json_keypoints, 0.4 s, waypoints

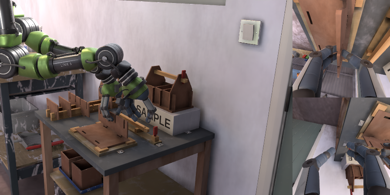R 415 -528 169, 35 11 -93, -32 95 -1, 28, tips 0 -23 145, 12 22 147, -12 22 147. L 446 -287 81, -16 -29 -94, 99 -3 -16, 0, tips 0 7 144, 12 -9 146, -12 -10 146. Base. Camera -183 -1322 553, 58 75 -30, 80 -60 3
{"right": {"points": [372.7, -541.4, 280.6, 422.4, -550.6, 169.1, 407.1, -505.1, 168.8], "thumb": [0.0, -23.1, 145.4], "index": [11.5, 22.0, 146.8], "middle": [-11.5, 22.0, 146.8]}, "left": {"points": [465.2, -252.4, 194.1, 455.7, -287.8, 79.4, 436.0, -287.1, 82.6], "thumb": [0.0, 7.2, 143.9], "index": [11.5, -9.3, 145.7], "middle": [-11.5, -9.5, 145.8]}, "base": [0.0, 0.0, 0.000]}

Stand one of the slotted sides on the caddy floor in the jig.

{"right": {"points": [372.8, -541.2, 280.6, 422.5, -550.3, 169.1, 407.2, -505.0, 168.9], "thumb": [0.0, -23.0, 145.9], "index": [11.5, 22.0, 146.9], "middle": [-11.5, 22.0, 146.9]}, "left": {"points": [465.6, -252.2, 183.0, 456.0, -287.8, 68.4, 436.2, -287.1, 71.6], "thumb": [0.0, -16.9, 129.8], "index": [11.5, 13.6, 133.7], "middle": [-11.5, 13.2, 134.0]}, "base": [0.0, 0.1, 0.000]}
